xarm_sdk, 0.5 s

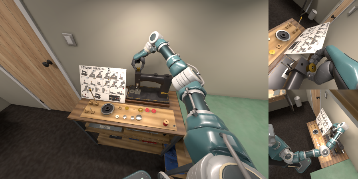R 684 -274 298, 0 -1 -100, 47 88 -1, 26, tips 15 26 124, 24 66 126, 6 67 125, -10 40 66, -21 39 59. Base. Head -21 44. Camera 132 -34 653, 67 -25 -69, -35 -94 0
arm.set_servo_cartesian([684.1, -274.4, 297.8, -179.6, -0.1, 152.2])
arm.set_gripper_position(226)
arm.move_thumb(15.1, 25.8, 124.5)
arm.move_index(23.5, 65.7, 125.8)
arm.move_middle(6.0, 67.0, 125.5)
arm.move_ring(-9.6, 40.3, 65.7)
arm.move_little(-21.4, 38.9, 59.3)
base.move(0.0, 0.0, 0.0)
head.move(-20.6, 43.7)

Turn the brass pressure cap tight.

arm.set_servo_cartesian([684.1, -274.5, 298.4, -179.5, -0.1, 158.8])
arm.set_gripper_position(56)
arm.move_thumb(15.6, 34.5, 122.6)
arm.move_index(23.4, 56.4, 124.5)
arm.move_middle(6.0, 60.5, 123.9)
arm.move_ring(-9.7, 40.5, 64.8)
arm.move_little(-21.3, 39.4, 58.4)
